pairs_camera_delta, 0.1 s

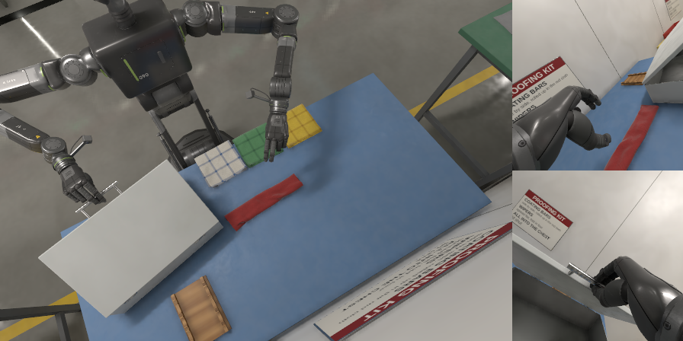R -502 95 932, 51 76 40, 41 20 -89, 0, tips 16 47 121, 23 53 125, 5 43 121, -10 43 56, -22 42 51. L 46 -65 1021, -7 76 64, 7 -64 77, 60, tips 15 -9 124, 24 -84 125, 6 -84 125, -10 -40 66, -22 -39 59. Base. Camera 2019, -6 -38 -92

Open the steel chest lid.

R: position x=+12 y=+3 z=-33 rotation rx=+2.6 ry=-2.0 rz=+0.7 thumb thumb_x=+3 thumb_y=+27 thumb_z=-15 index index_x=-4 index_y=-18 index_z=-9 middle middle_x=+0 middle_y=-7 middle_z=-5 ring ring_x=+0 ring_y=+0 ring_z=+0 little little_x=+0 little_y=+0 little_z=+0 | L: position x=+0 y=-1 z=+0 rotation rx=+0.0 ry=-0.1 rz=+0.0 grip=+1 thumb thumb_x=+0 thumb_y=+0 thumb_z=+0 index index_x=+0 index_y=+0 index_z=+0 middle middle_x=+0 middle_y=+0 middle_z=+0 ring ring_x=+0 ring_y=+0 ring_z=+0 little little_x=+1 little_y=+0 little_z=+0 | base forward=+0 left=+0 turn_left=+0.0
